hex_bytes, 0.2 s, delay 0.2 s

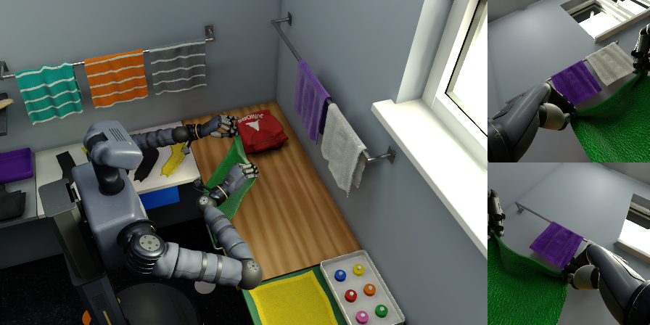R 21 1336 1233, 73 37 58, 29 -93 23, 0, tips 15 44 124, 22 53 126, 4 50 125, -12 47 121, -28 49 109. L -42 1336 1427, 93 37 -3, -37 93 1, 0, tips 15 -41 124, 22 -51 126, 5 -48 126, -12 -46 122, -28 -88 110. Base. Camera 2397, 0 73 69, 100 1 0

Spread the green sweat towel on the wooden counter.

800800800800800800FFF800800800800800800800800800800800800800800800800800800800800800FFF800800800800800800800800800800800800800800800968800801
